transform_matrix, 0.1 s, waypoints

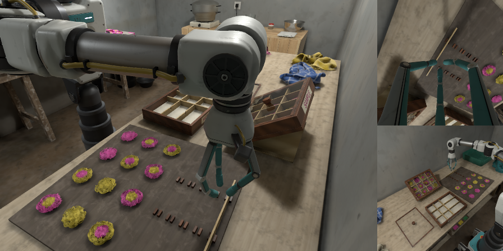R 751 -178 96, -1 1 -100, -99 -17 1, 20, tips 0 -16 200, 14 9 200, -15 8 200. Base. Camera 879 -474 472, -48 68 -56, 82 57 -1
matrix: 0.171 -0.985 -0.007 0.751 -0.985 -0.171 0.005 -0.178 -0.006 0.006 -1.000 0.096; gripper: 0.020; thumb: 0.000 -0.016 0.200; index: 0.014 0.009 0.200; middle: -0.015 0.008 0.200
base: 0.000 0.000 0.000

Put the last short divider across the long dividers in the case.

matrix: 0.145 -0.989 0.001 0.759 -0.989 -0.145 -0.003 -0.186 0.003 -0.001 -1.000 0.073; gripper: 0.021; middle: -0.015 0.009 0.200
